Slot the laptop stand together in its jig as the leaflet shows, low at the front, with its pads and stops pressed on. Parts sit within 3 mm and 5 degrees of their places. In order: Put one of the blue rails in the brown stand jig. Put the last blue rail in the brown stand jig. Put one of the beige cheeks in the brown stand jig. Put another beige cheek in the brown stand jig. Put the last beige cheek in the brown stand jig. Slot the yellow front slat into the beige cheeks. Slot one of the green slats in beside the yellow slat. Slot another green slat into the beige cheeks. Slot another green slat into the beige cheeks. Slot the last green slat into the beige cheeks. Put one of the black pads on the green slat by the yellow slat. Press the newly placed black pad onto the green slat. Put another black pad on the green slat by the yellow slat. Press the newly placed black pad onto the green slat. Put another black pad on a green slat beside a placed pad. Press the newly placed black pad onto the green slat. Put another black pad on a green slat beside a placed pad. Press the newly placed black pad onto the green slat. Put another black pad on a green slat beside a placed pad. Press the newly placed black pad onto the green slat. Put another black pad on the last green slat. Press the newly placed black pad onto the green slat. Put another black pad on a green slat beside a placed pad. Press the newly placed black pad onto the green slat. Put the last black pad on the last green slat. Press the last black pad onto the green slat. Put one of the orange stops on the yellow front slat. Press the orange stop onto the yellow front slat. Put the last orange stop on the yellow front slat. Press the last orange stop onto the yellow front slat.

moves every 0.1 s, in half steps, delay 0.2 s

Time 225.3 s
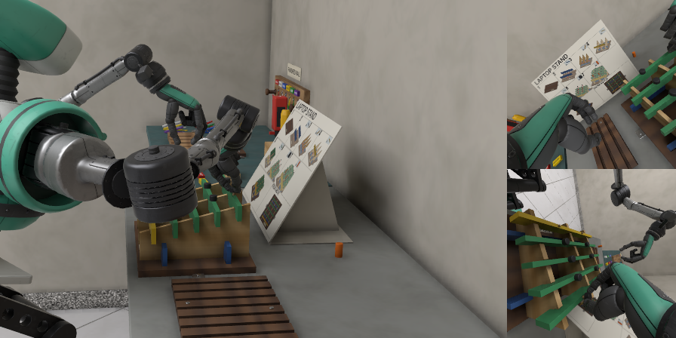C512 R492590613536586536430499571003t514534624i516560626m507544566r490542559l478541553e470559502 L462579680503600499401503490023t515472625i524434625m507434625r490460566l479461560e366573700

R500490500t504512496i502487496
Rt502509497i502491497
Rt501506498i501494498
Rt500506498m500499502r500499501l501499501
Rr500499502l501499502
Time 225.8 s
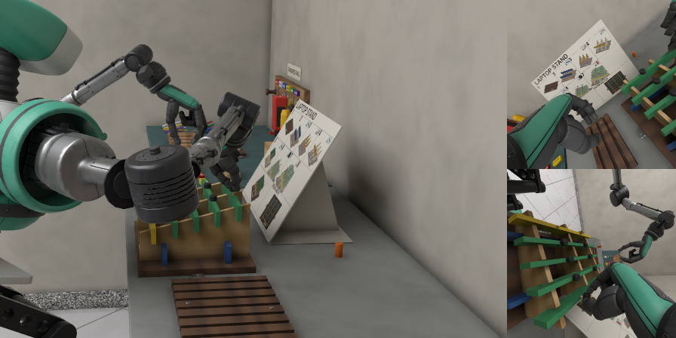C512 R492589613535586536430499571003t517534624i516559626m507545564r490543556l478542551e470560502 L462579680503600499401503490023t515472625i524434625m507434625r490460566l479461560e366573700

R502500501m500499502
R503502503
R502508501
R500512500
R500510500
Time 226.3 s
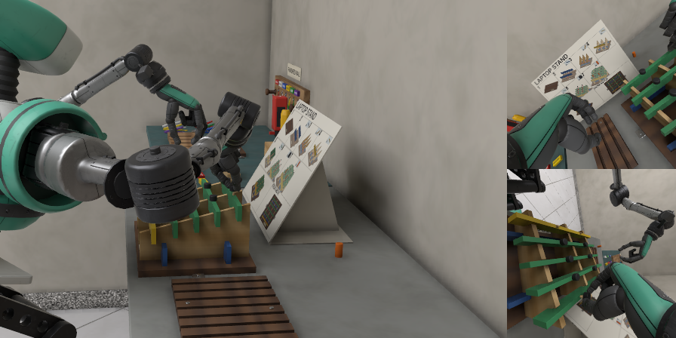C512 R493589613535586536430499571003t517534624i516560626m507544566r490542558l479541553e470560502 L462578680503600499401503490023t515472625i524434625m507434625r490460566l479461560e366573700

Ri501492498m500500501r500500501l500500501
Rt501508498i501490497
R501504498t502509498i502489497m500500499r500500499l500500499
Rt502510497i502487496m500501498r499501498l500501498
R500496500t503511497i502486496
